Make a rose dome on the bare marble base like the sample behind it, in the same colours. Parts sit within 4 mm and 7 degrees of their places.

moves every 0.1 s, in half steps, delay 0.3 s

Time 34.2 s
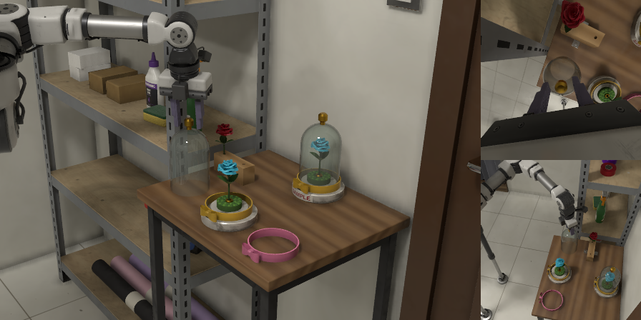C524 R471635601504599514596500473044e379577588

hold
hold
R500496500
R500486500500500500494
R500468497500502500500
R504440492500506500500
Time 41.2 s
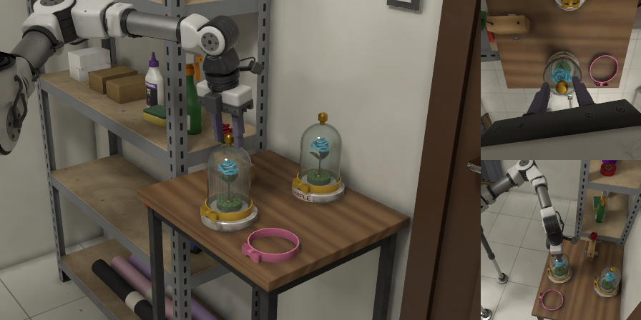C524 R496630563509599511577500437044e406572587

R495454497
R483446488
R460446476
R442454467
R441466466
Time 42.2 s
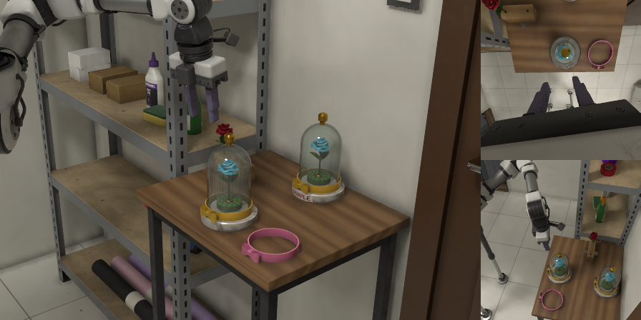C524 R482613555510599512577500437044e395563584

hold
hold
hold
hold
hold
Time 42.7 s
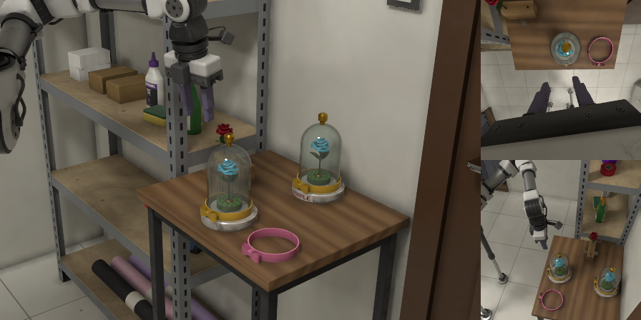C524 R481613554509599511577500437044e394562584

hold
hold
hold
hold
hold
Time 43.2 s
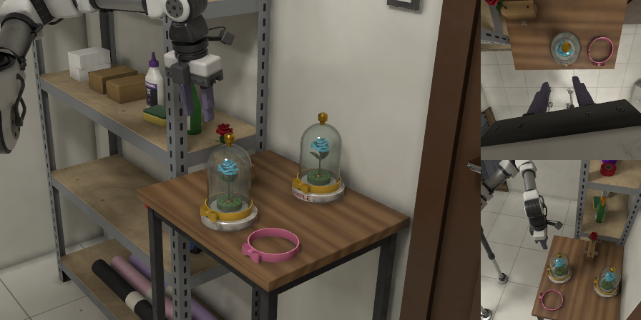C524 R481613554509599511577500437044e394562584

done
